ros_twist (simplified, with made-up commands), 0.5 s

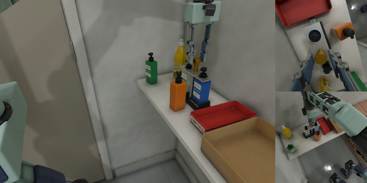R 677 103 192, 0 0 -100, -97 23 0, 38. Camera 213 -367 421, 36 79 -50, 89 -44 -6

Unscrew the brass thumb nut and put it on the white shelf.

twist: {linear: {x: 0.000, y: -0.001, z: 0.001}, angular: {x: 0.00, y: -0.02, z: -1.69}}
gripper: {position: 0.000}
